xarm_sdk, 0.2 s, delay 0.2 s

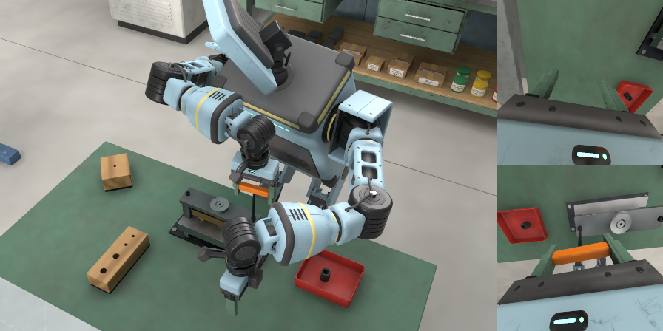R 382 121 242, 0 -1 -100, 28 -96 2, 83. L 615 256 185, 0 0 -100, -99 -17 0, 78. Base. Camera 1128 655 1212, -58 -43 -69, -60 80 0
right.set_servo_cartesian([382.3, 121.3, 242.1, 179.1, 0.0, 16.2])
right.set_gripper_position(642)
left.set_servo_cartesian([615.3, 256.4, 184.5, 179.8, -0.1, -80.4])
left.set_gripper_position(602)
base.move(0.0, 0.0, 0.0)

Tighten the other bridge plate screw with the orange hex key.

right.set_servo_cartesian([383.0, 120.4, 242.3, 179.8, 0.8, 65.2])
right.set_gripper_position(567)
left.set_servo_cartesian([615.2, 256.4, 184.6, 179.9, -0.1, -80.4])
base.move(0.0, 0.2, 0.0)
